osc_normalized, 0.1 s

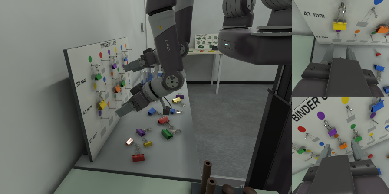R 512 0 267, 93 -6 -35, -16 -95 -27, 67. L 503 174 155, 81 -12 -57, -14 -99 0, 41. Base. Camera 310 678 425, 19 -90 -39, -98 -19 -5

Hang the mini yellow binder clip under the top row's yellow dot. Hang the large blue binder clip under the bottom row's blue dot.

[-0.024, -0.028, -0.071, 0.219, 0.027, -0.145, -0.42, -0.060, 0.000, -0.071, 0.011, 0.149, -0.121, 0.14, 0.000, 0.000, 0.000]
